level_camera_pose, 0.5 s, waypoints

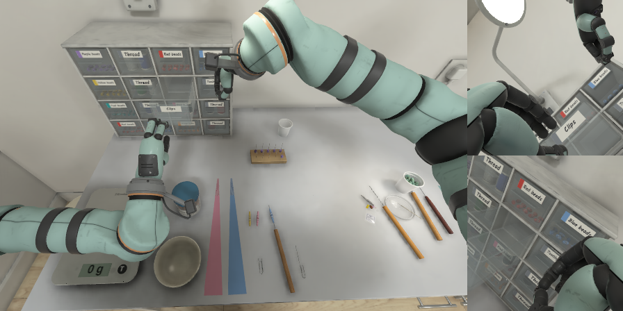R -33 247 388, -32 95 5, -22 -13 97, 0, tips 14 31 90, 16 44 92, 5 37 59. L -146 293 311, -3 27 96, 0 96 -27, 19, tips 13 -24 104, 18 -55 105, 3 -55 105. Camera 482, 1 76 65, 100 -1 0
R492562347468595505478487597000t500500500i500500500m500500500 L464573328497527596500596473019t500500500i500500500m500500500

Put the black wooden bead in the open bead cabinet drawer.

R463561355499599514490486598000t500501500i500498499 L463573328497527596500596473018i500499500
